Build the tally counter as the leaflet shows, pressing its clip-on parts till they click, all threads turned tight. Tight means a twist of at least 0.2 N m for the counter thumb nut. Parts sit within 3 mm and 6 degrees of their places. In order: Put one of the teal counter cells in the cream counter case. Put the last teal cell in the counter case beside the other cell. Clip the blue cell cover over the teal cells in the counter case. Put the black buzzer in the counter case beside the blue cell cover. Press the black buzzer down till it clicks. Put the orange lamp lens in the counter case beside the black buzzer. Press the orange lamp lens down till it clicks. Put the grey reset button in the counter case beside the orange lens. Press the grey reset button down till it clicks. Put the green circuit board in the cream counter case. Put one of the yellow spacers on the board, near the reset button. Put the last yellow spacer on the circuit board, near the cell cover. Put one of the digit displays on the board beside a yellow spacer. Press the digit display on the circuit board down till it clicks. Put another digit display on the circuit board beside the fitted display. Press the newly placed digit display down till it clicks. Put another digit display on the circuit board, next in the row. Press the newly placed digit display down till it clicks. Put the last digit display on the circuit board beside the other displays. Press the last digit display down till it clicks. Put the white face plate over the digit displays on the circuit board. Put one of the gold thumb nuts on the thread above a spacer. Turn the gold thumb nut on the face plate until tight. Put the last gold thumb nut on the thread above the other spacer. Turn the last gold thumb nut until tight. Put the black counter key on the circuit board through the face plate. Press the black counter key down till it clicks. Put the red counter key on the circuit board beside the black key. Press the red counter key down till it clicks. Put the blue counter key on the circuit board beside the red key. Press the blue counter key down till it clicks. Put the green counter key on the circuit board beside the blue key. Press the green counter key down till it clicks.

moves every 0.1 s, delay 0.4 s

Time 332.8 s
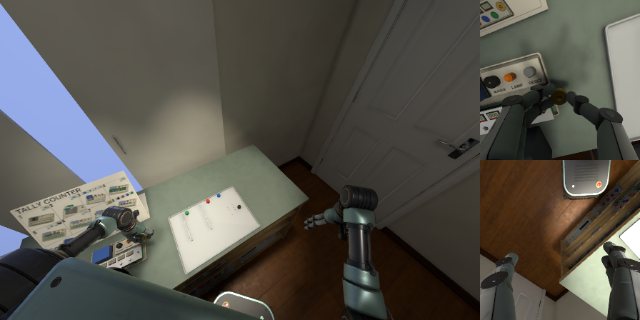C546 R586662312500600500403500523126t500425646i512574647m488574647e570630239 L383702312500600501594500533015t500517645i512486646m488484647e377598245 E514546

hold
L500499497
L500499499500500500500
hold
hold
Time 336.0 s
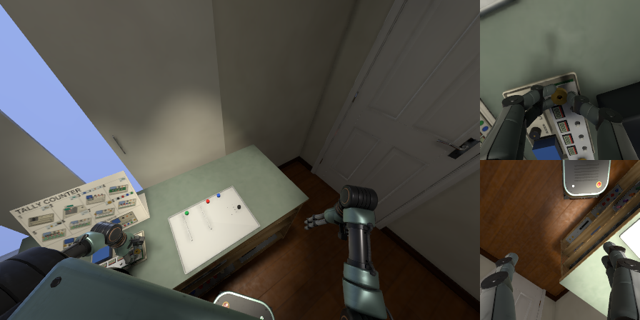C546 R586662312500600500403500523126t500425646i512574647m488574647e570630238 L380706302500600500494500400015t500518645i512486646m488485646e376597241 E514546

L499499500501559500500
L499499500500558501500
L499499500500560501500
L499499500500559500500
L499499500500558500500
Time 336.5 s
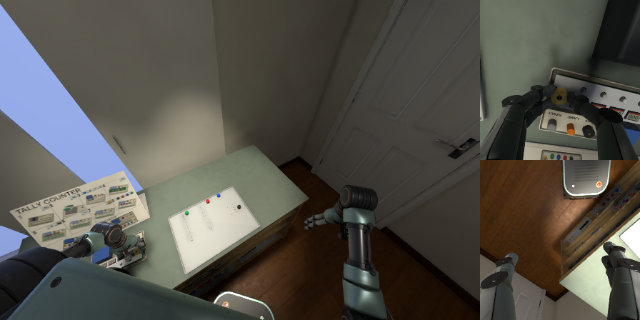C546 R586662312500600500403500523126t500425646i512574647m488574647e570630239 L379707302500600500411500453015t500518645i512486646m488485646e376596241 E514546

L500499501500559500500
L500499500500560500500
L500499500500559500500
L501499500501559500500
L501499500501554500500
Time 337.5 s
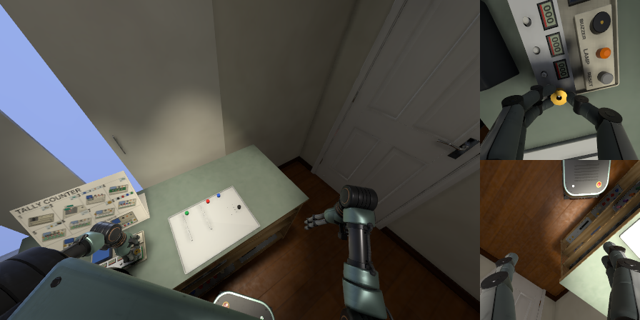C546 R586662312500600500403500523126t500425646i512574647m488574647e570630238 L379707302500600500488500599015t500517645i512486646m488485647e376597241 E514546

L500498499500498500500t500497499i500502500m500503499
L500498499500496500500t500501500i500499500m500499500
L500497499500491501500t500502500i500498500m500498500
L500497499500473501500t500503500i500497500m500497500
L500498499500452500500t500504500i500496500m500496500
L500499499501440500500t500505500i500493500m500494500
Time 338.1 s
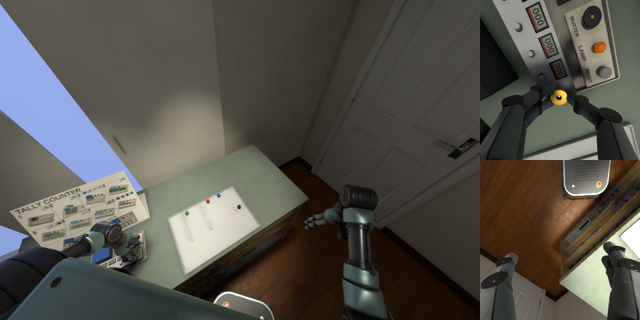C546 R586662312500600500403500523126t500425646i512574647m488574647e570630238 L379706302501600500493500600016t500518645i512485647m488484647e376596242 E514546

L500499498501438500500t500503500m500496500
L501498498500439500500
L501498498500438500500i500499500
L501499498500439500500
L500499498500440500500
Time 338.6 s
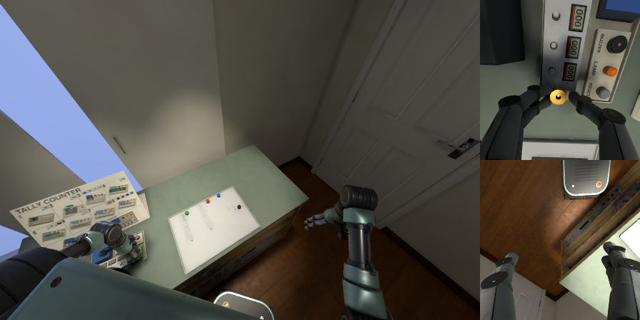C546 R586662312500600500403500523126t500425646i512574647m488574647e570630238 L379706302500600500431500572028t500523645i512479647m488478647e376596241 E514546

L501499498500442500500
L501499498500441500500
L502499498500440500500
L501499498500440500500
L501499499500438500500
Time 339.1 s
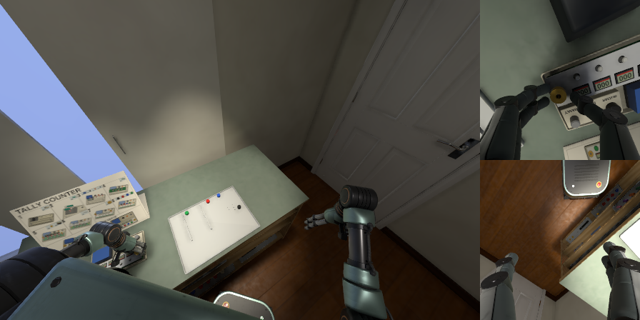C546 R586662312500600500403500523126t500425646i512574647m488574647e570630238 L379706302500600500403500475030t500524645i512477647m488476647e376596241 E514546

L501499499500437500500
L502499499500438500500
L502499499501439500500
L502499500501438500500
L501498500500439500500
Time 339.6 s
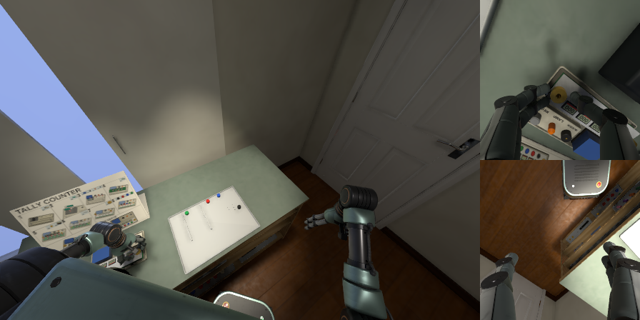C546 R586662312500600500403500523126t500425646i512574647m488574647e570630238 L379706302500600500477500403030t500524645i512477647m488476647e376596241 E514546

L501498500500439500500
L500499500500439500500
L501499499500439500500
L501499499500439500500
L500499500500438500500
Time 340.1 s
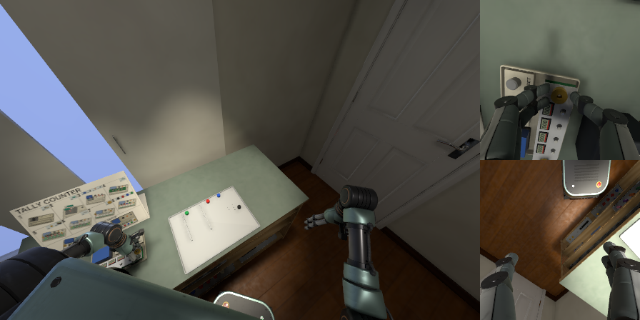C546 R586662312500600500403500523126t500425646i512574647m488574647e570630238 L380706302500600500575500434030t500524645i512477647m488476647e376596241 E514546

L500499500500438500500
L500499500500438500500
L500499500500440500500t500498500i500502500m500504500
L500499499500456500500t500495500i500505500m500506500
L501499499500476500500m500506500
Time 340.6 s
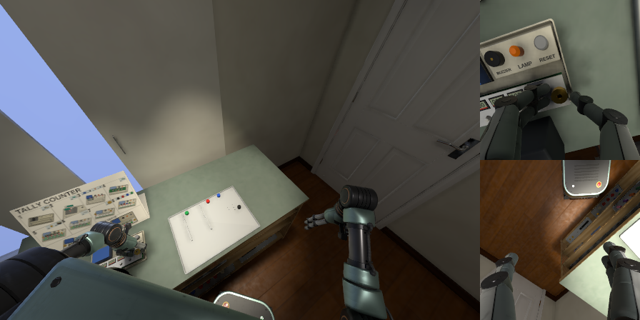C546 R586662312500600500403500523126t500425646i512574647m488574647e570630238 L380706302500600500593500536030t500524645i512477647m488476647e376596242 E514546

L501499499500491500500t500495500i500505500m500506499
Lt500495500i500505500m500506500
Lt500501500i500505500m500501500
Lt500498499i500501499m500502499
Lt500493497i500504498m500506497
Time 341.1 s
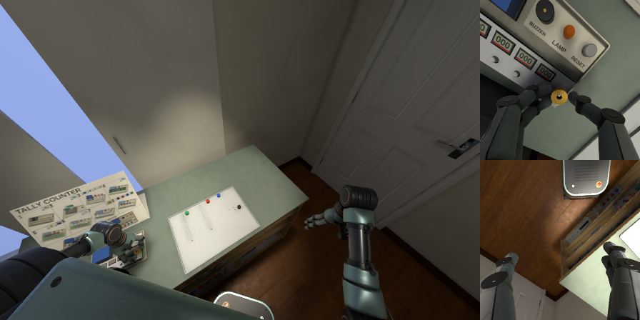C546 R586662312500600500403500523126t500425646i512574647m488574647e570630238 L380706302501600500544500590021t500520645i512481647m488482647e376596242 E514546

Lt500489496i500506497m500508497
hold
L500499499i500506498
L500499499500509501500
L501499499500530501500
L501499498500550500500
L501499498500558500500t500490497i500507498m500508497
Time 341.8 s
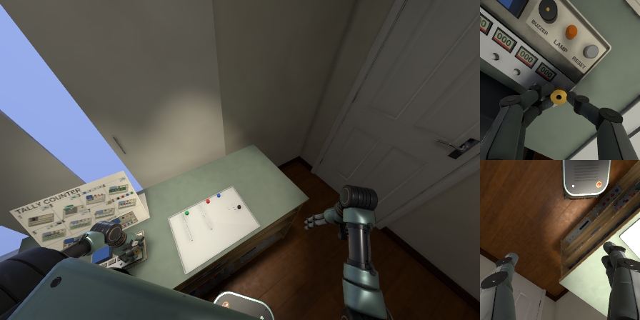C546 R586662312500600500403500523126t500425646i512574647m488574647e570630238 L380706302501600500543500590017t500518645i512484646m488484647e376596242 E514546

L501499498500559500500
L501499498500560500500
L500499498500560500500t500490496
L500499498500560500500t500489496i500508498m500508497
L500499498500560500500
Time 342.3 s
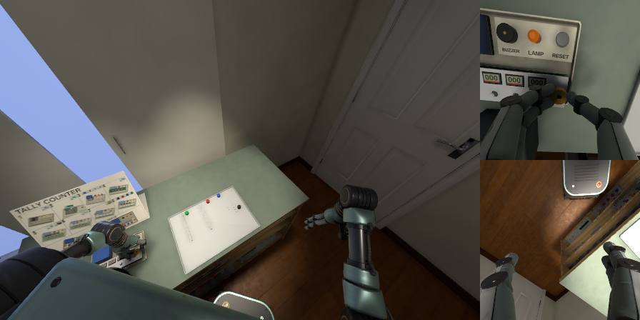C546 R586662312500600500403500523126t500425646i512574647m488574647e570630238 L380706302500600500595500532016t500518645i512484646m488484646e376597241 E514546

L500499498500560500500i500508497m500509497
L499499498500560500500t500488495
L499499498500559500500i500509497
L499499498500560500500i500508497
L499499499500560500500
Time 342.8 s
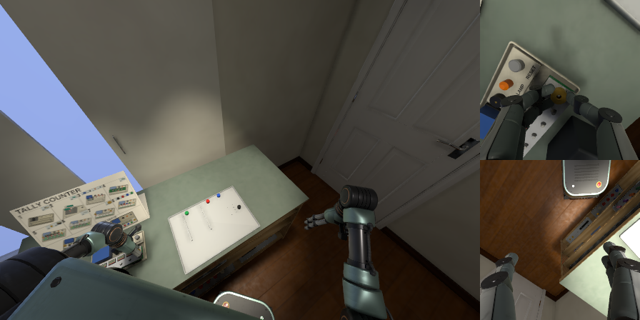C546 R586662312500600500403500523126t500425646i512574647m488574647e570630238 L380706302500600500574500433016t500517645i512484646m488484646e376596241 E514546

L499499499500560500500
L499499499500560500500
L499499499500560500500
L499499500500561500500
L499499500500559500500
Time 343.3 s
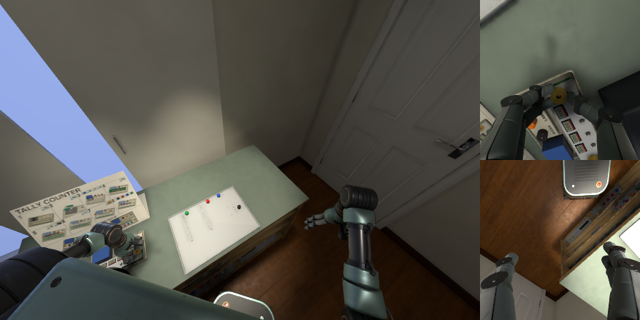C546 R586662312500600500403500523126t500425646i512574647m488574647e570630238 L379706302500600500479500402016t500517645i512484646m488484646e376596241 E514546

L500499500500560500500
L500499500500561500500
L500499500500561500500
L500499500500560500500
L501499500501560500500
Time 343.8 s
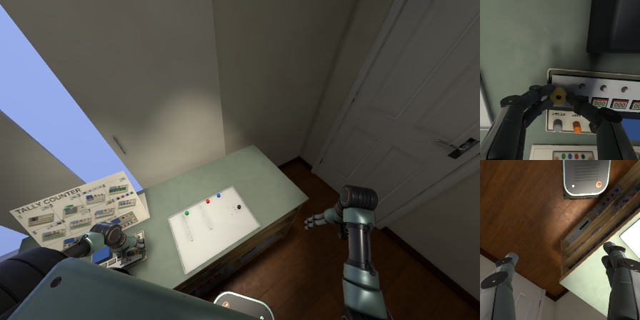C546 R586662312500600500403500523126t500425646i512574647m488574647e570630238 L379706302500600500405500470016t500517645i512484646m488484646e376596241 E514546

L501499500501560500500
L501499500500561500500
L501499500500559500500
L501499499500556500500
L501499499500537500500
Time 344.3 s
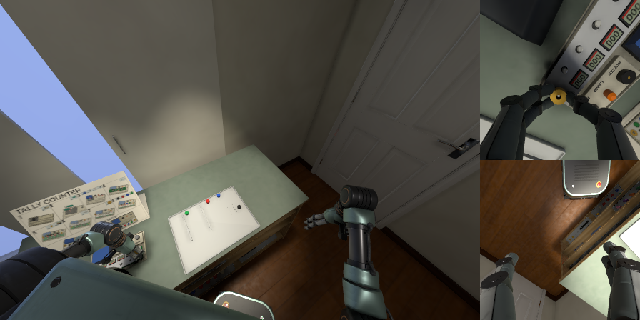C546 R586662312500600500403500523126t500425646i512574647m488574647e570630238 L379707302500600500421500561016t500517645i512484646m488484646e376596241 E514546

hold
hold
hold
Lt500494498i500504498m500505498
L501499498501499501500t500499500i500501500m500501500
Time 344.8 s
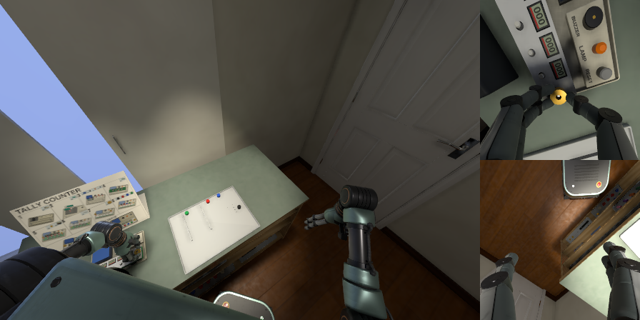C546 R586662312500600500403500523126t500425646i512574647m488574647e570630238 L379707302500600500494500600015t500517645i512484646m488484646e376597242 E514546

L501498498501497501500t500501500i500499500m500499500
L500498498500491500500t500502500i500497500m500497500
L500498499500472500500t500503499i500496500m500496500
L500498499500452500500t500504500i500495500m500494500
L500498499500441500500t500504500
L500499498500438500500i500497500
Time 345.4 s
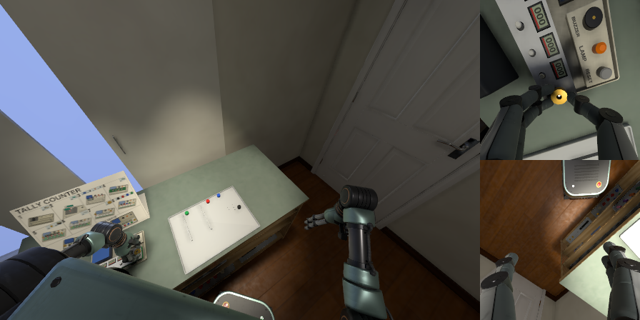C546 R586662312500600500403500523126t500425646i512574647m488574647e570630238 L379706302500600500488500599020t500520645i512482646m488483647e376596241 E514546

L500499498500439500500
L500499498500440500500
L500498498500441500500
L501499498500441500500
L501499498501441500500
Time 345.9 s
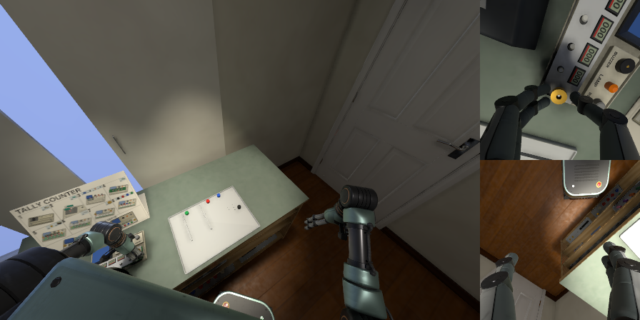C546 R586662312500600500403500523126t500425646i512574647m488574647e570630238 L379706302500600500412500547030t500524645i512477646m488477647e376596241 E514546

L501499499500441500500
L501498499500440500500
L502499499500441500500
L502499498500441500500
L502499498500440500500
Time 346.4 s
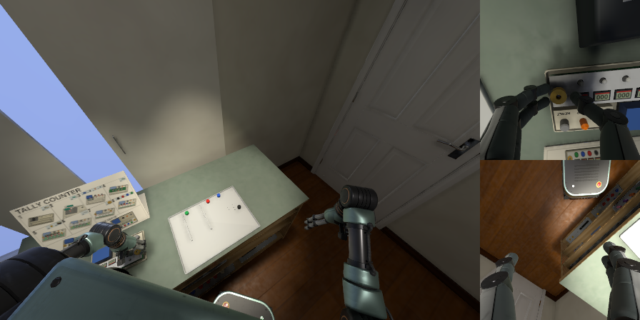C546 R586662312500600500403500523126t500425646i512574647m488574647e570630238 L379706302500600500415500448030t500524645i512477646m488477647e376596241 E514546

L501499499500438500500
L501499499500438500500
L501499499500438500500
L501499499500437500500
L501499500500439500500
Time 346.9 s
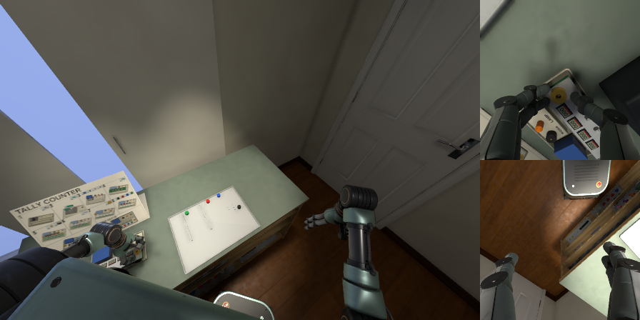C546 R586662312500600500403500523126t500425646i512574647m488574647e570630238 L380706301500600500493500400030t500524645i512477646m488477647e376596241 E514546

L501498500500439500500
L501498500500439500500
L501499500500438500500
L501499500500437500500
L500499500500437501500
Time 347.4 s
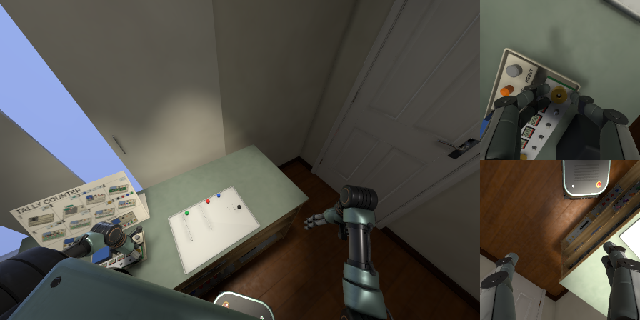C546 R586662312500600500403500523126t500425646i512574647m488574647e570630238 L380706302500600500591500457030t500524645i512477646m488477647e376596241 E514546

L500499500500439501500
L500499500500439500500m500501500
L500499499500452500500t500495500i500504500m500505500
L500499499500473500500
L501500499500489500500i500504500m500505500
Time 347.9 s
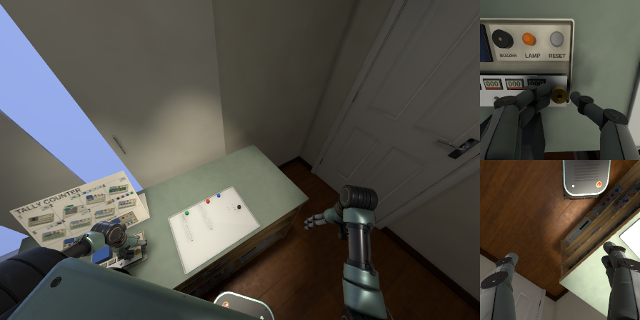C546 R586662312500600500403500523126t500425646i512574647m488574647e570630238 L380706302500600500579500561030t500524645i512477646m488477647e376596241 E514546

Lt500495500i500504500m500505500
Li500504500m500505500
Lt500501500i500504500m500501500
Li500504500
Lt500495498i500502499m500504498
